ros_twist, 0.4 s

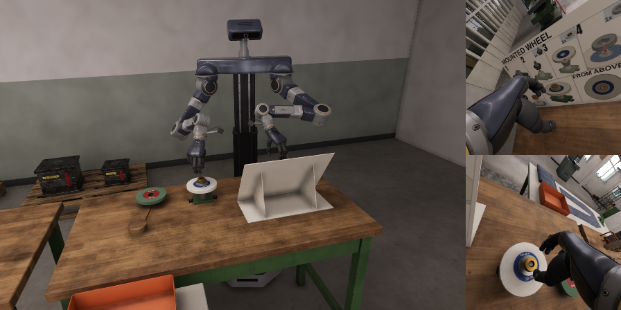R 480 -216 173, 0 0 -100, 98 -19 0, 44, tips 15 19 124, 24 77 125, 6 78 125, -10 40 65, -21 39 59. L 403 151 202, 0 0 -100, -76 -65 0, 66, tips 15 -6 124, 24 -87 125, 6 -87 125, -9 -40 66, -21 -39 59. Base. Camera 1797 12 782, -92 -5 -38, -4 100 -3

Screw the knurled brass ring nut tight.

right_twist: {linear: {x: -0.001, y: 0.000, z: -0.093}, angular: {x: 0.00, y: 0.01, z: 0.25}}
right_gripper: {position: 0.044}
right_thumb: {thumb_x: 0.000, thumb_y: 0.009, thumb_z: 0.000}
right_index: {index_x: 0.000, index_y: -0.006, index_z: -0.004}
right_middle: {middle_x: 0.000, middle_y: -0.003, middle_z: 0.000}
right_ring: {ring_x: 0.000, ring_y: 0.000, ring_z: 0.000}
right_little: {little_x: 0.000, little_y: 0.000, little_z: 0.000}
left_twist: {linear: {x: 0.000, y: 0.000, z: 0.000}, angular: {x: 0.00, y: 0.00, z: 0.00}}
left_gripper: {position: 0.066}
left_thumb: {thumb_x: 0.000, thumb_y: 0.000, thumb_z: 0.000}
left_index: {index_x: 0.000, index_y: 0.000, index_z: 0.000}
left_middle: {middle_x: 0.000, middle_y: 0.000, middle_z: 0.000}
left_ring: {ring_x: 0.000, ring_y: 0.000, ring_z: 0.000}
left_little: {little_x: 0.000, little_y: 0.000, little_z: 0.000}
cmd_vel: {linear: {x: 0.000, y: 0.000}, angular: {z: 0.000}}
